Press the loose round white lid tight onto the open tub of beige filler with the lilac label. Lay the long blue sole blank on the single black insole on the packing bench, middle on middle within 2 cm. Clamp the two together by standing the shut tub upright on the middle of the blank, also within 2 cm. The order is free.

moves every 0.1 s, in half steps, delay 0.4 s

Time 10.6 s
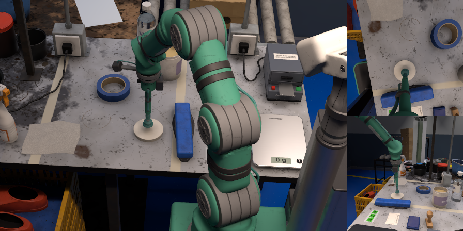C545 R492826563499600504499496600040e520685495

R500504500
hold
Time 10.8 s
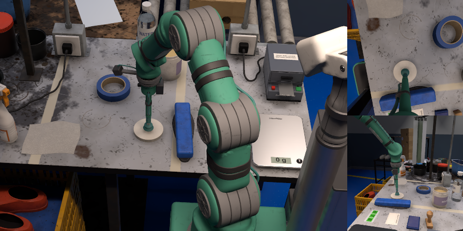C545 R493830563500600503499497600040e519686496

hold
hold
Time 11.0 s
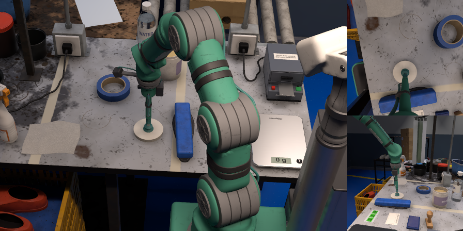C545 R493831563499600504498496600040e519686496

hold
hold
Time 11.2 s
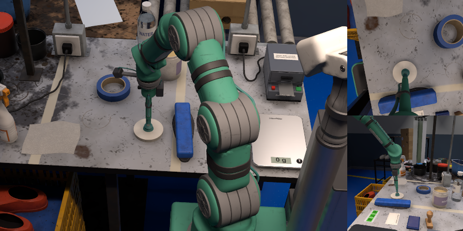C545 R493831563499600504499496600000e519687497

hold
R498500502
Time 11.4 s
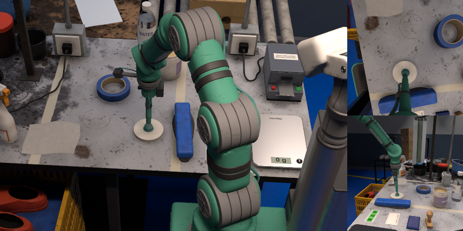C545 R493831563499600504499496600000e519687497

hold
hold
hold
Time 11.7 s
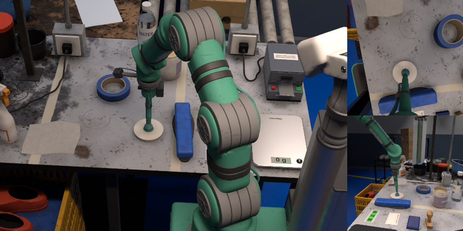C545 R493831563499600504499496600000e519687497

R500482502
R499460504
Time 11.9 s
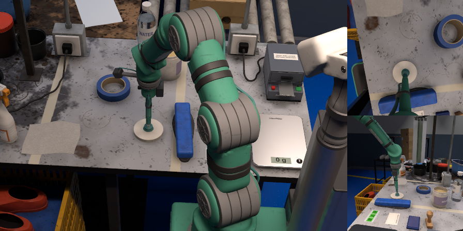C545 R493831563499600504499496600000e519687497

R500438512
R505428525
R508424547
